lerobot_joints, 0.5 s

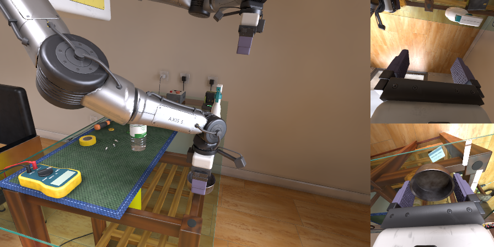R joints 40 14 -69 58 46 -70 42, 522 -115 48, 0 0 -100, 0 -100 0, 84. L joints 82 28 -85 85 84 -91 -126, 587 128 415, -1 0 -100, 5 100 -1, 94. Torso joints 533. Base. Camera 556 -590 421, -18 90 -38, 97 23 8
{"right_j1.pos": 40.1, "right_j2.pos": 14.3, "right_j3.pos": -68.8, "right_j4.pos": 57.5, "right_j5.pos": 45.7, "right_j6.pos": -69.5, "right_j7.pos": 42.2, "right_grip.pos": 90, "left_j1.pos": 82.1, "left_j2.pos": 27.9, "left_j3.pos": -84.7, "left_j4.pos": 84.5, "left_j5.pos": 83.6, "left_j6.pos": -91.0, "left_j7.pos": -126.4, "left_grip.pos": 100, "t1.pos": 533.4, "forward.pos": 0.0, "left.pos": 0.0, "turn_left.pos": 0.0}

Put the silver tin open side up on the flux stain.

{"right_j1.pos": 40.1, "right_j2.pos": 8.0, "right_j3.pos": -69.2, "right_j4.pos": 48.9, "right_j5.pos": 44.3, "right_j6.pos": -66.4, "right_j7.pos": 41.4, "right_grip.pos": 85, "left_j1.pos": 82.1, "left_j2.pos": 27.9, "left_j3.pos": -84.7, "left_j4.pos": 84.5, "left_j5.pos": 83.6, "left_j6.pos": -91.0, "left_j7.pos": -126.4, "left_grip.pos": 100, "t1.pos": 533.5, "forward.pos": -0.2, "left.pos": 0.0, "turn_left.pos": 0.0}
